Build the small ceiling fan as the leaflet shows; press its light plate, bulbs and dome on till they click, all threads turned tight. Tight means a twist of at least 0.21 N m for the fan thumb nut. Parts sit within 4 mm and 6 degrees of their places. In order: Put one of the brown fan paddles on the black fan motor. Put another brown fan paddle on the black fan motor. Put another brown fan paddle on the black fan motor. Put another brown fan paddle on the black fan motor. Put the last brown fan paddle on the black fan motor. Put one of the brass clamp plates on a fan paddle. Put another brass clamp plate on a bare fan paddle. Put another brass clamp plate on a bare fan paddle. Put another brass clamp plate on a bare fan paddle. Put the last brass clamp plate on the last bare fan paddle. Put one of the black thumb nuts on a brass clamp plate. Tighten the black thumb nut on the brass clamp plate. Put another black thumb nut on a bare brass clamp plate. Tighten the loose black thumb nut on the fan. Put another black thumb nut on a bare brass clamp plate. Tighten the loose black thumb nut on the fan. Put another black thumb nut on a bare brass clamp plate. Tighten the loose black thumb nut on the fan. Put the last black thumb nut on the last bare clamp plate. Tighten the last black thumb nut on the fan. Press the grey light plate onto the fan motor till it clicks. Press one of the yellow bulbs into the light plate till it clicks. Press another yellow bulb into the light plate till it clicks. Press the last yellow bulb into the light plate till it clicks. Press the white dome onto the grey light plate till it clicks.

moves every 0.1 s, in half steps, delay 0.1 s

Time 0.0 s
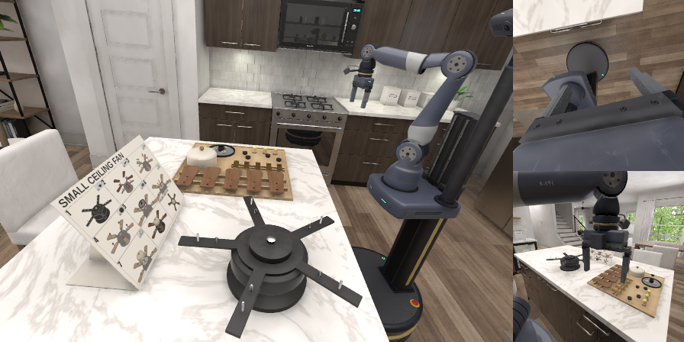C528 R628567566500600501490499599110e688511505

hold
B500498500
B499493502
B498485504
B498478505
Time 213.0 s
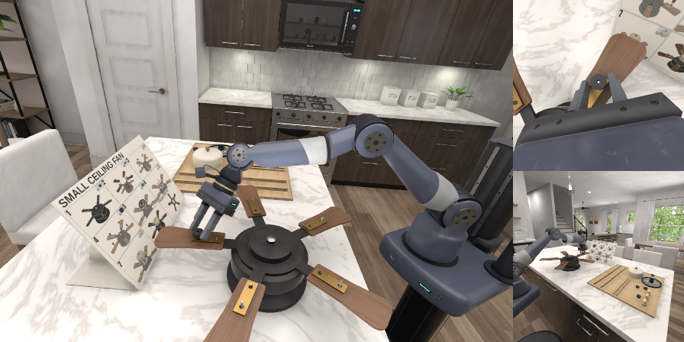C528 R468620381460577450423500563037e575555408

R504500500500522500500
R502496501502564501500
R504498502502584501500
R505498503502586501500
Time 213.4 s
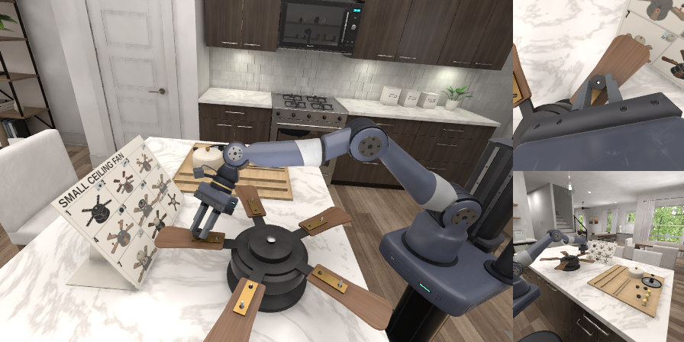C528 R468620381457577453427500568028e576553407

R506498501501574498500
R506500501501566498500
R506500501500564500500
R507500499500562500500
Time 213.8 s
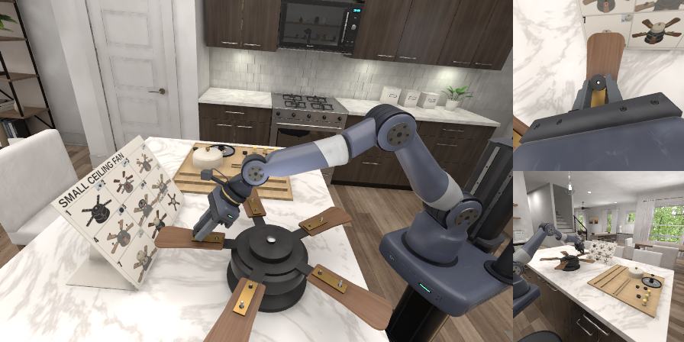C528 R468620382438577485476500597028e583543399

R507500499500564500500
R507498499500566500500
R505498498501578498500
R505498498500590500500
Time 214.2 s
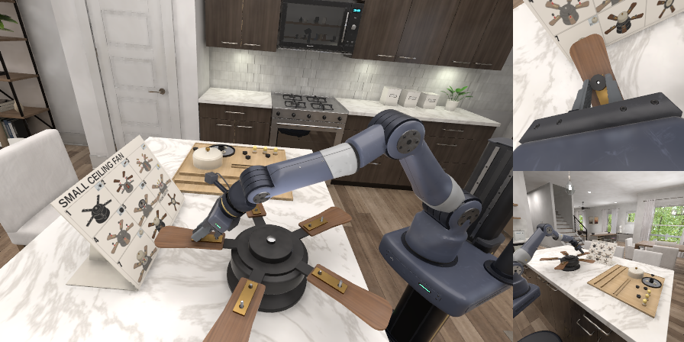C528 R468620382438577515524500597028e583546390

R505498496502578501500
R503496495502562501500
R503496495499534502510
R503496495499492502500
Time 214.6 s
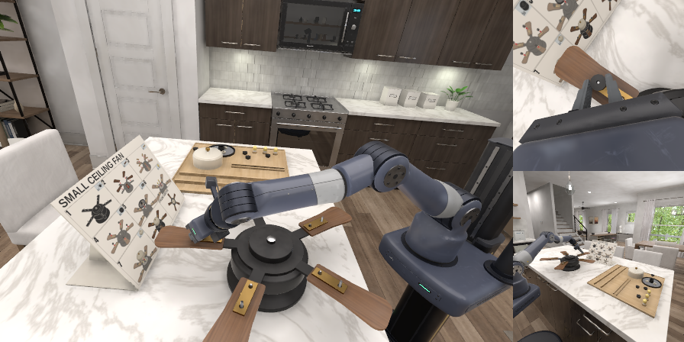C528 R468620382457577547573499568028e574564381

R504498497500458500500
R504498502500434500500
R502500501499416502500
R502498501497416501500
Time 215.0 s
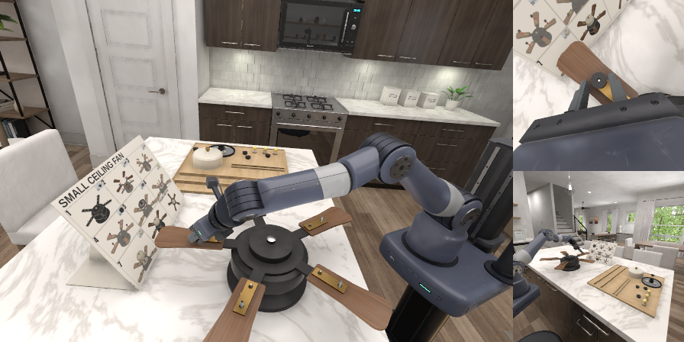C528 R468620381447577535554499584038e579554384

R503498499498426499500
R501498498498434499500
R502498501500434500500
R502498501499434502500
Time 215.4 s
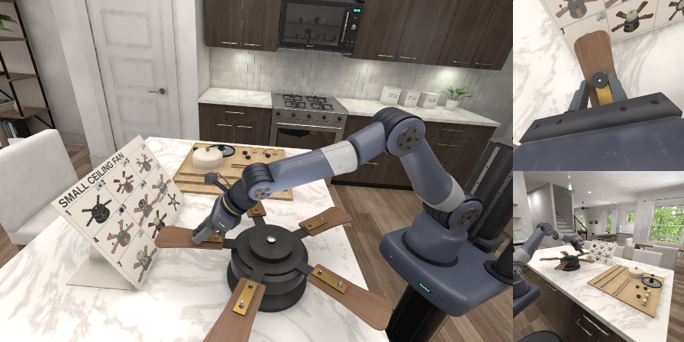C528 R468620381437577501501500600038e584544394

R503498499497436501500
R501496498498432499500
R501496498499420502500
R501496498499416502500
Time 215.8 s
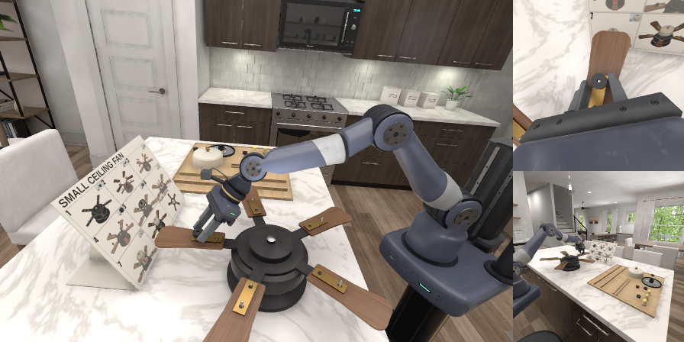C528 R468620381444577471454500589038e581545403

R501496498499420502500
R503498499499442502480
R502500501500492500500
R504498500500544500500
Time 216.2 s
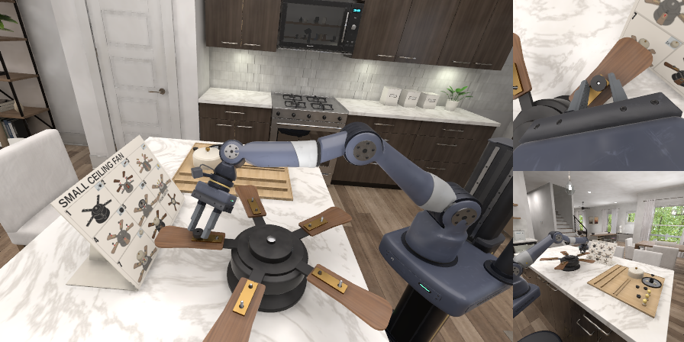C528 R468620381467577445415500552037e572560410

R504496500500576500500
R506498501500586500500
R506498501501582498500
R508498502501570498500
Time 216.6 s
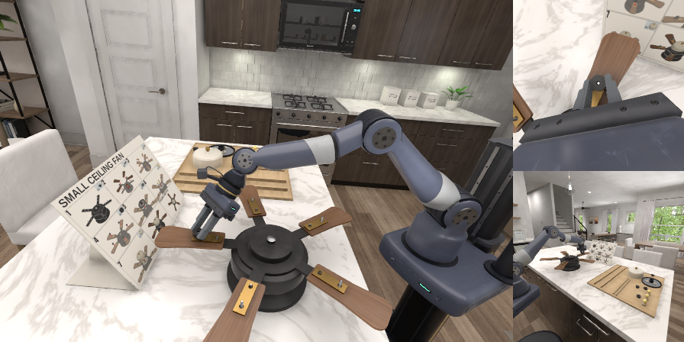C528 R468620381445577466447500585026e580547404

R509498500500564500500
R509498500501562498500
R508498498501562498500
R508498498500566500500
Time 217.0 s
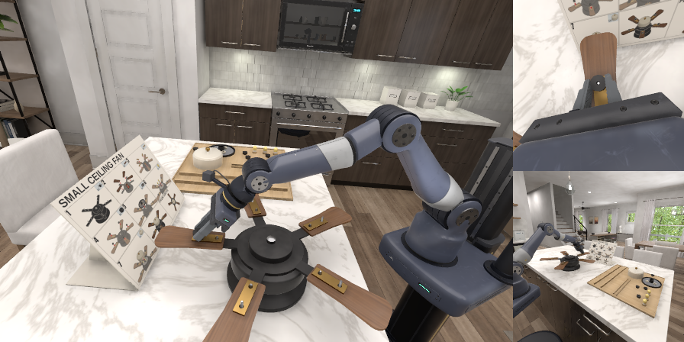C528 R468620382436577497494500600026e584543396

R508498498500574500500
R506498497500588500500
R505498496500586500500
R506496494500568500500
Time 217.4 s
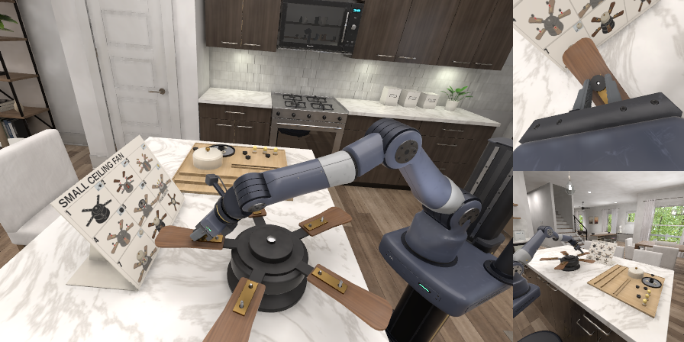C528 R468620382444577531549500587026e580551386

R504496493502546501511
R504496493502508501500
R504498497500470500500
R504496505498444499500
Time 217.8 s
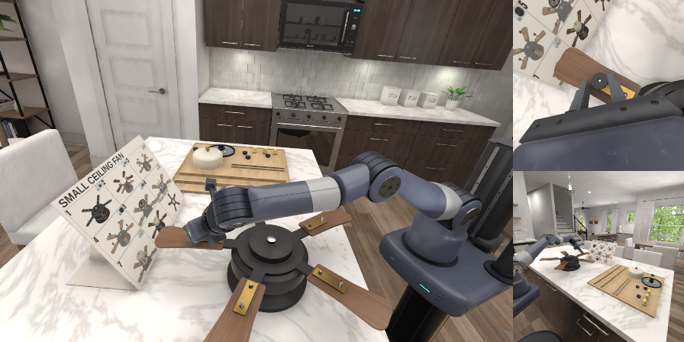C528 R468620381457577548574499567037e574565380

R503500504498424499500
R503500499497414501500
R503498499497420501500
R502498501497430501500
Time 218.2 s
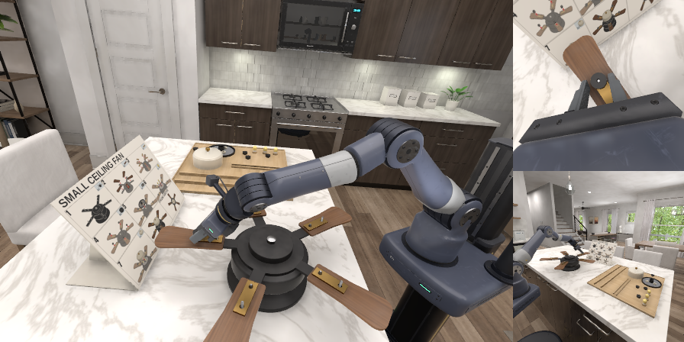C528 R469620381439577520531500595037e582547389

R500500500500434500500
R500498500500436500500
R500498500500436500500
R502496501499434502500
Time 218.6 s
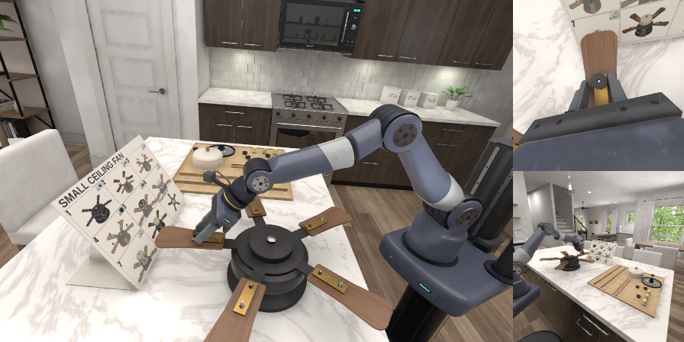C528 R468620381437577488482500598037e584543398

R504496497497426501500
R502496496497416501500
R501498498499416502500
R500498500499426502481
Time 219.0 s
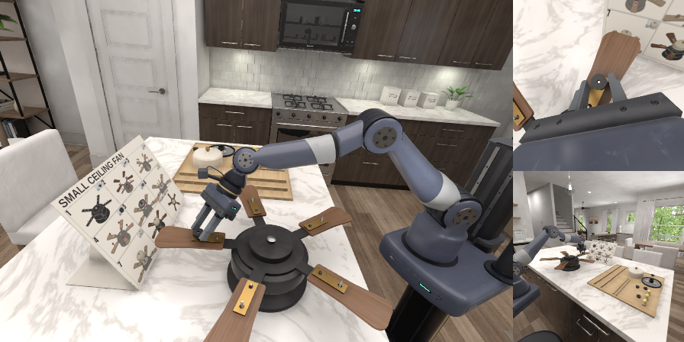C528 R468620381452577457434500575037e578550406

R503498499500472500500
R504500500500528500500
R502496501500566500500
R504498502500584500500
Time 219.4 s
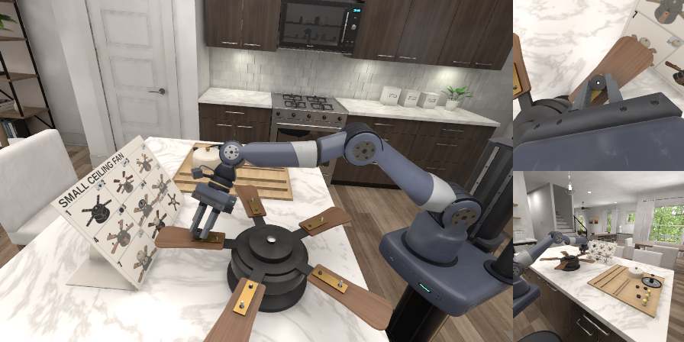C528 R468620381462577448420500559028e574557409

R505498503503584499500
R506498501501574498500
R506498501500566500500
R507498499500564500500
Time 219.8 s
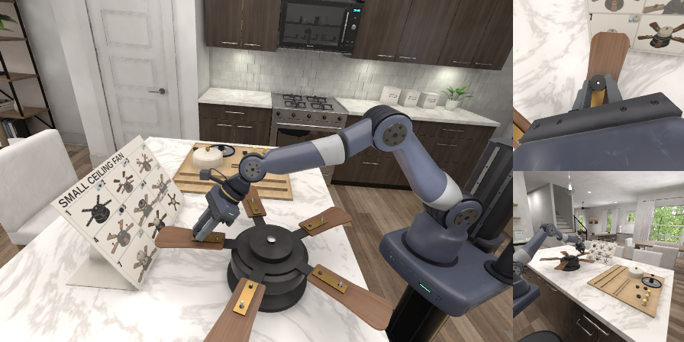C528 R468620382440577479467500594028e582544401

R507498499500562500500
R507498499500562500500
R505498498500570500500
R505498498501584498500
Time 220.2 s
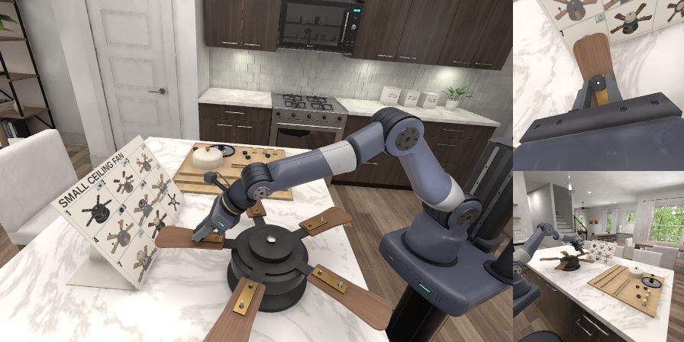C528 R468620382436577509513500599028e583545392

R505498496500590500500
R503496495502574501500
R501496494502558501500
R503496495501538503500
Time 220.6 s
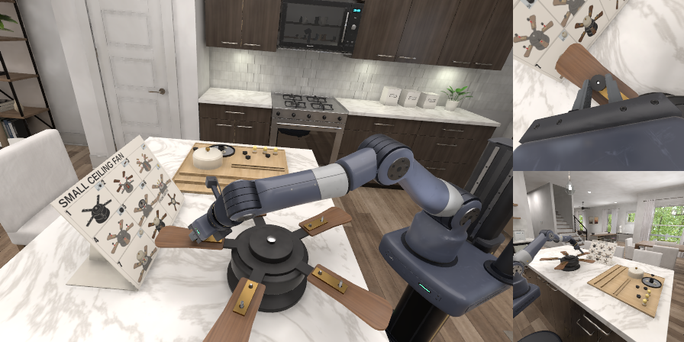C528 R468620382453577543567499574027e576560382

hold
hold
R503496495499498502510
R501496494499480502500
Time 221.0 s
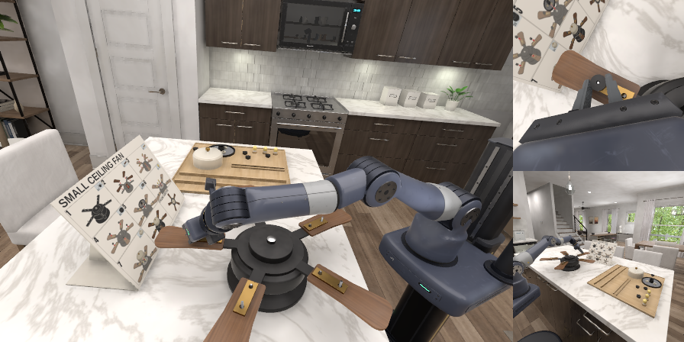C528 R468620382461577551579499562027e572570379

R503496495500460500500
R504496500500442500500
R504500502497422501500
R504498502497414501500
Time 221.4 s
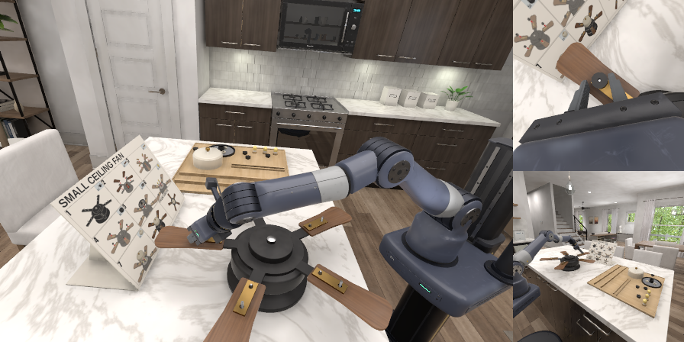C528 R468620381449577539559499581037e578556383

R504498502498422499500
R501500498498430499500
R501500498498434499500
R502496501499436502500
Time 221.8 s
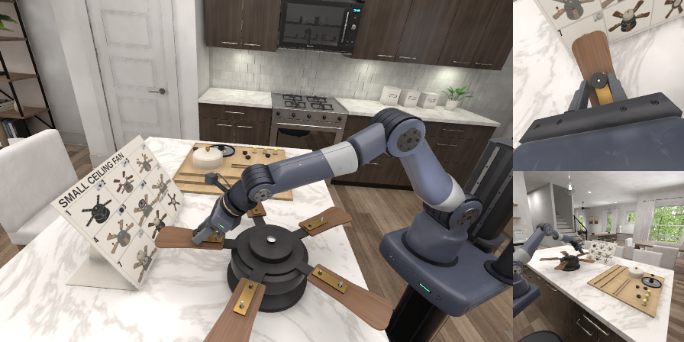C528 R468620381437577503505500600037e584544394

R502496501499436502500
R502498501500434500500
R501498498500426500500
R499496497497416501500
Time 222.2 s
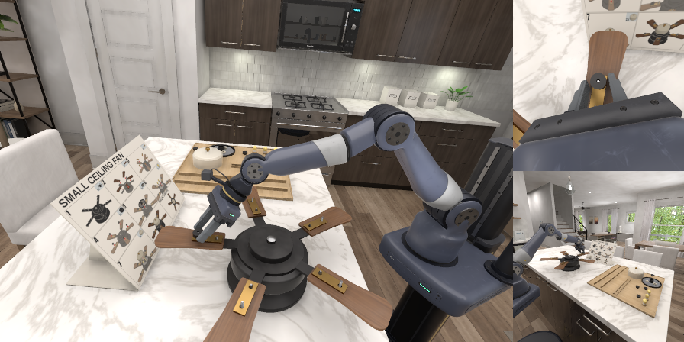C528 R468620382442577474459500591037e582545402

R501496498497418501500
R501498498499428502481
R503498499499470502500
R504500500500526500500
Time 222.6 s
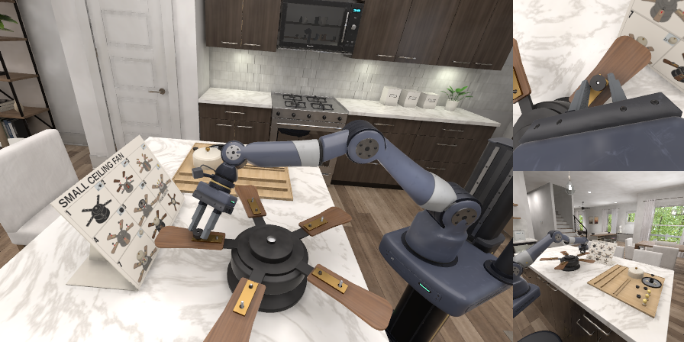C528 R468620381466577446416500554031e572560409

R504498502500566500500
R504500502501584498500
R505500503501586498500
R508500502501576498490
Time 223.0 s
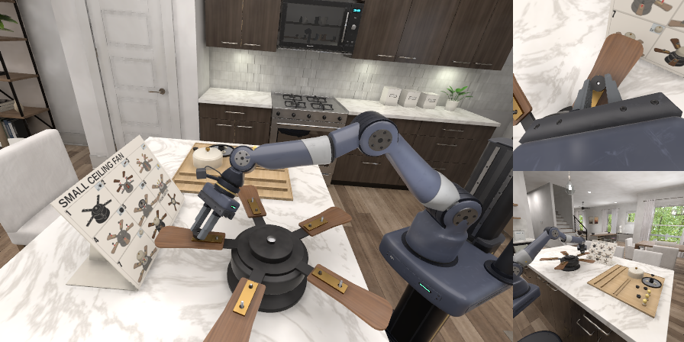C528 R468620381448577462441500581026e579549405

R508502502501566498500
R509502500501562498500
R509502500501562498500
R508502498501562498500
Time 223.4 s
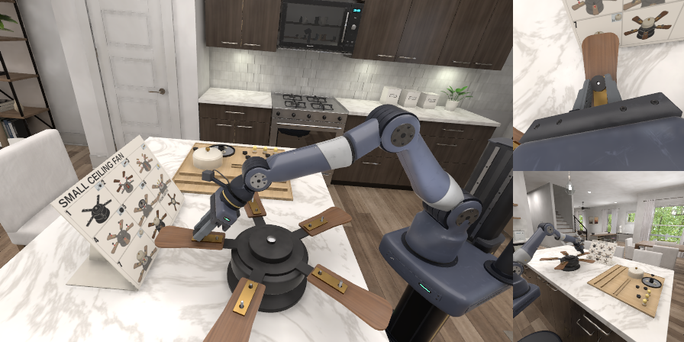C528 R467620382436577493490500599026e584543397

R508500498501566498500
R506500497501580498500
R506500497503588499500
R506500494502576501500
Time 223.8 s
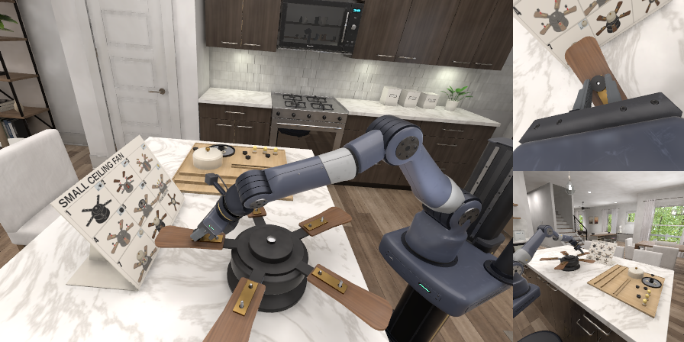C528 R468620382442577526541500591026e581550387

R504498493502560501500
R504498493500528500511
R504498493499486502500
R505498496501454503500
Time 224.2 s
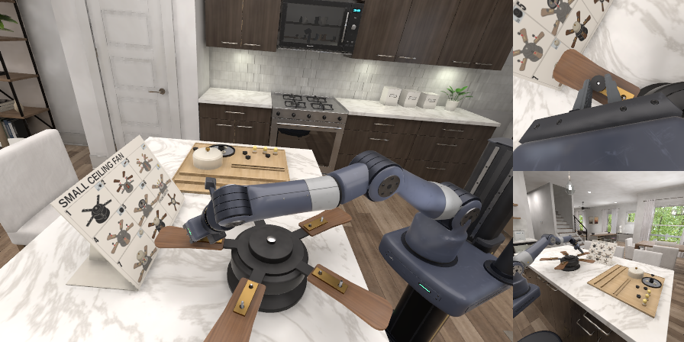C528 R468620382459577548576500565028e573567380

R504496502500430500500
R502500501498414499500
R502498501497418501500
R503498499497428501500
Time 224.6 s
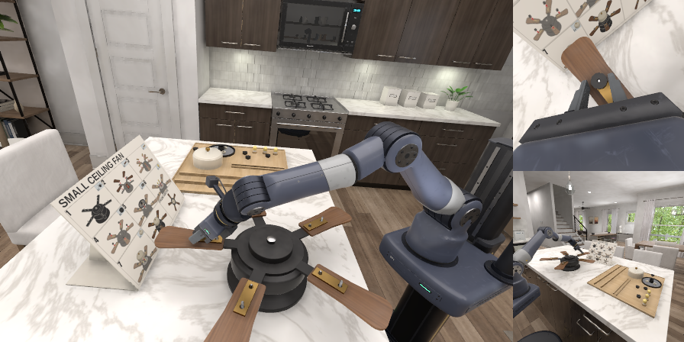C528 R468620381441577524537500593037e581549388

R503498499500434500500
R502498501500436500500
R502498501500438500500
R501498498500438500500
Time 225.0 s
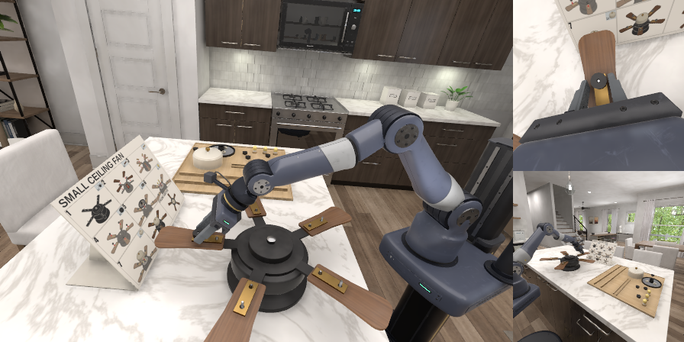C528 R468620381437577492487500599037e584543397

R501498498497430501500
R501496498497420501500
R501496498499418502500
R501496498499422502500
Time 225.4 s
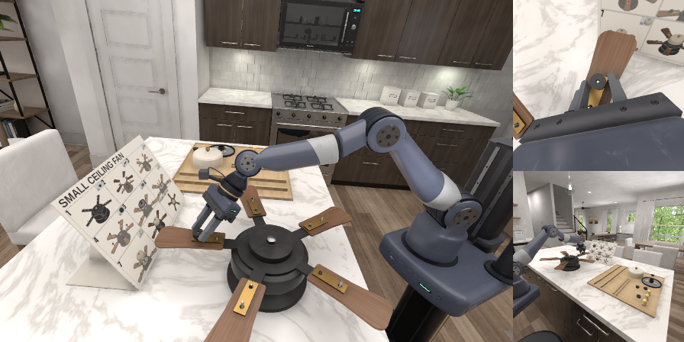C528 R468620381449577462440500580037e579548405

R503498499499450502481
R504500500500504500500
R505498498500552500500
R502498501500578500500
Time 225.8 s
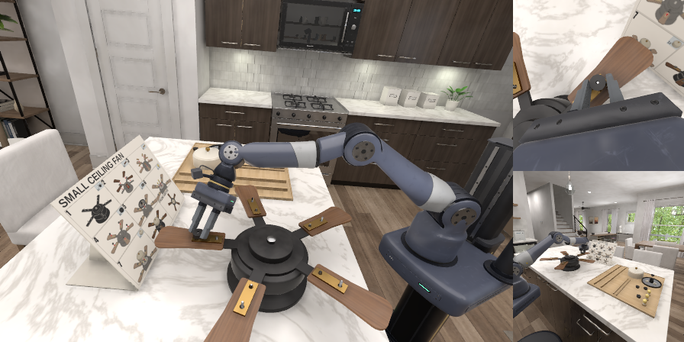C528 R468620381463577447418500558028e573558409

R504498502501584498500
R504498502501578498500
R506500501500568500500
R506500501500564500500
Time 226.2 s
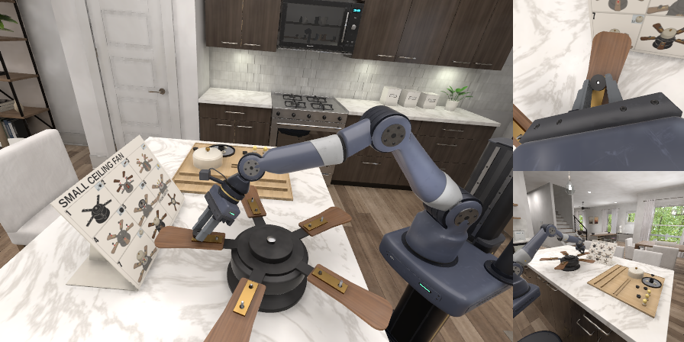C528 R468620381441577476463500593028e582545401

R506500501500562500500
R505500498500562500500
R505498498500566500500
R505498498501576498500
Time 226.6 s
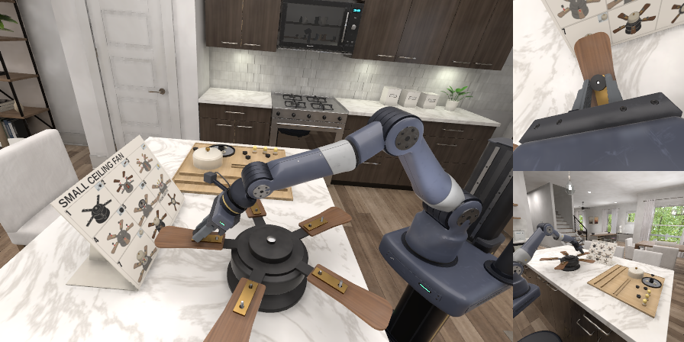C528 R468620382436577506510500600028e583544393

R504498497503588499500
R502498496502580501500
R502496496501564503500
R502496496501538503510
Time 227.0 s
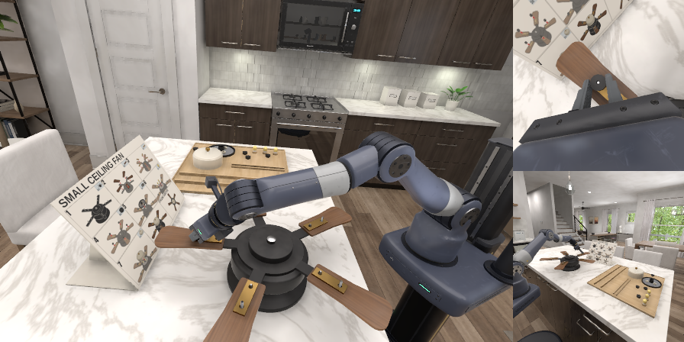C528 R468620382452577541564499577028e576559383

R501496494501500503500
R502498496501466503500
R504496502499440502500
R504500502498420499500
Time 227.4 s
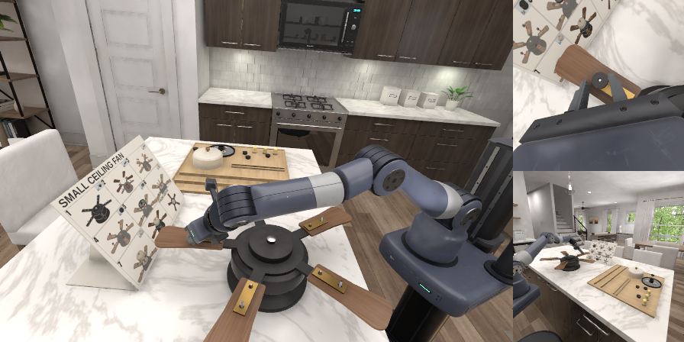C528 R468620381453577544568499574038e576561381

R503498499497416501500
R502498501497424501500
R503498499498432499500
R500500500500434500500
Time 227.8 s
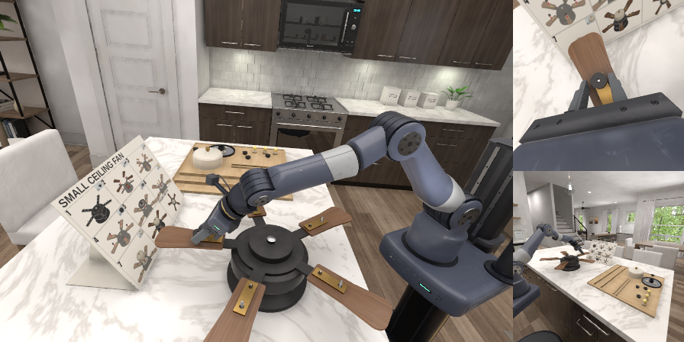C528 R468620381437577510516500599038e583545392

R500498500499436502500
R502498501500436500500
R503496499500434500500
R502496496497424501500
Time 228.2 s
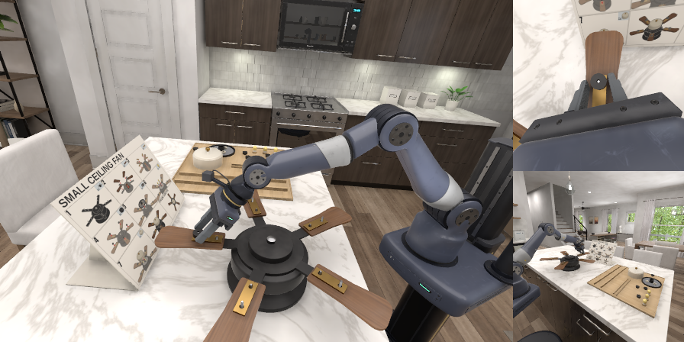C528 R468620381439577481469500595038e583544400

R501496498497418501500
R500496500499420502500
R501496498499434502481
R503498499500482500500
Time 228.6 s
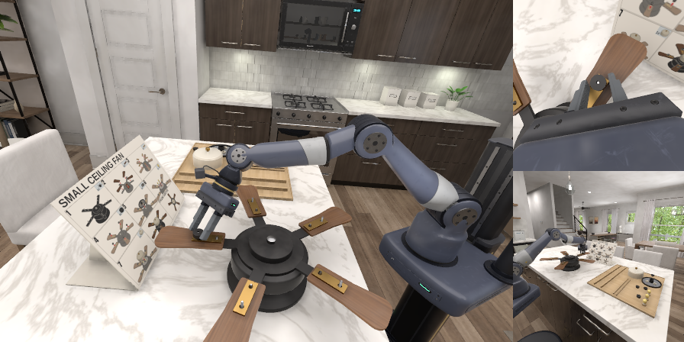C528 R468620381459577451423500563038e575555408

R504500500500536500500
R504500502500570500500
R505500503501584498500
R508500502501582498500
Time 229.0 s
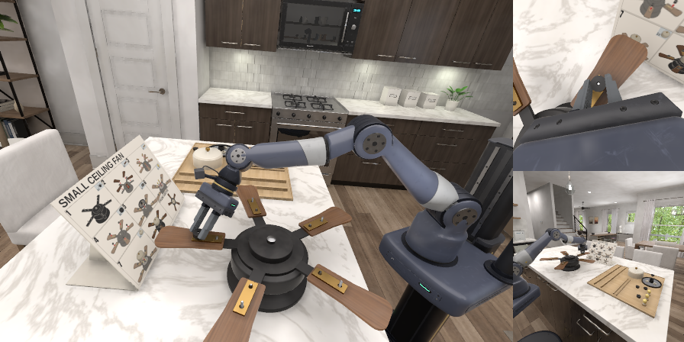C528 R468620381453577457433500574026e577551406

R508502502501570498500
R509502500501564498490
R509502500501562498500
R510502499501562498500
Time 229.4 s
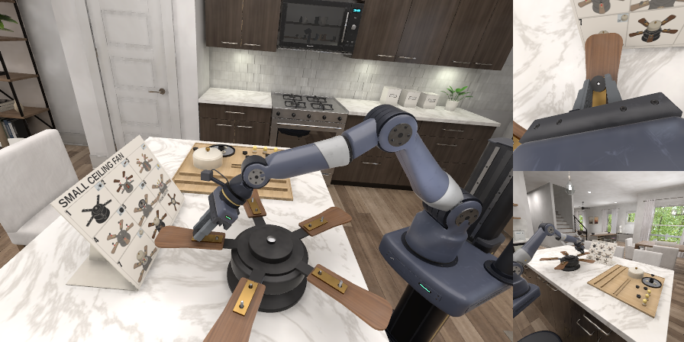C528 R467620382437577488482500598026e583544398

R508500498501564498500
R508500498501572498500
R506500497501584498500
R507500495501584498500
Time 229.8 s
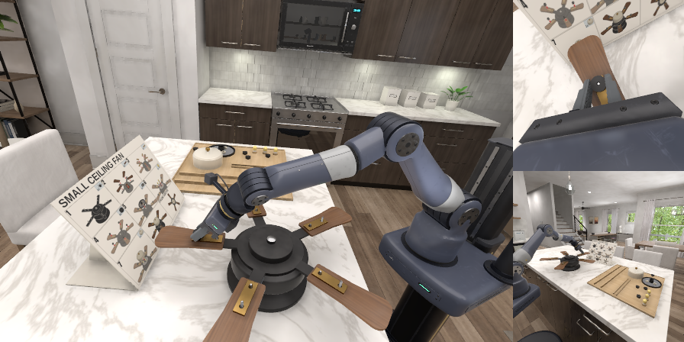C528 R467620382439577520531500595026e582547389

R506498494502570501500
R504498493502554501500
R504498493500532500500
R504498493
